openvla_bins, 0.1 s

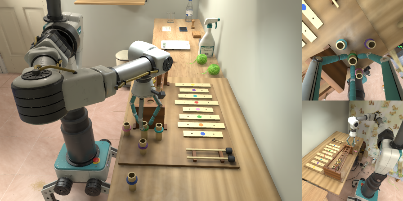R -27 92 931, 0 82 57, -94 19 -28, 35, tips 0 -24 199, 21 12 199, -20 12 199. Base. Camera 699, 0 -82 -57

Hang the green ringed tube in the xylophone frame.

128 128 128 128 128 128 44 128 130 128 126 127 128 130 126 128 128 128 128
